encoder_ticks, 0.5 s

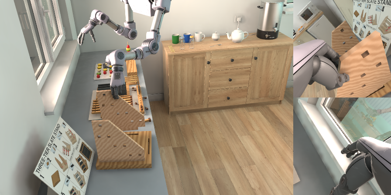R joints -6 1 139 0 -91 0, 401 -276 396, 8 -2 -100, 100 0 8, 96, tips 15 -12 123, 26 105 124, 5 106 125, -16 106 122, -40 102 103. L joints 29 16 68 -13 -72 48, 603 483 312, 0 0 -100, -62 -78 0, 5, tips 16 -35 124, 21 -56 126, 5 -55 125, -12 -43 56, -28 -40 51. Torso joints 697. Base. Camera 1232 1719 1083, -49 -72 -50, -81 59 -6
1981,2061,3626,2050,1008,2049,96,15,-12,123,26,105,124,5,106,125,-16,106,122,-40,102,103,2380,2227,2823,1897,1229,2596,5,16,-35,124,21,-56,126,5,-55,125,-12,-43,56,-28,-40,51,697,0,0,2048

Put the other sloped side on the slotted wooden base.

1981,2060,3626,2049,1008,2049,96,15,-12,123,26,105,124,5,106,125,-16,106,122,-40,102,103,2377,2224,2787,1897,1270,2590,0,22,-75,102,19,-31,113,5,-35,113,-12,-43,56,-28,-40,51,697,0,0,2048
